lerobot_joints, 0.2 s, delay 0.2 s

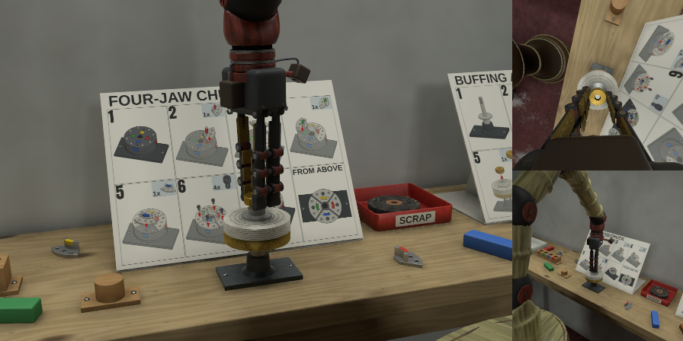R joints 8 13 31 90 0 46 -100, 588 -81 136, -1 0 -100, 100 4 -1, 34. Torso joints 250. Camera -79 350 381, 81 -52 -26, -55 -84 -3
{"j1.pos": 8.3, "j2.pos": 12.7, "j3.pos": 31.1, "j4.pos": 90.0, "j5.pos": 0.0, "j6.pos": 46.3, "j7.pos": -100.4, "grip.pos": 26, "t1.pos": 250.0}

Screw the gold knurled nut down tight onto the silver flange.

{"j1.pos": 8.3, "j2.pos": 12.9, "j3.pos": 31.1, "j4.pos": 89.8, "j5.pos": 0.2, "j6.pos": 46.3, "j7.pos": -52.3, "grip.pos": 18, "t1.pos": 250.0}
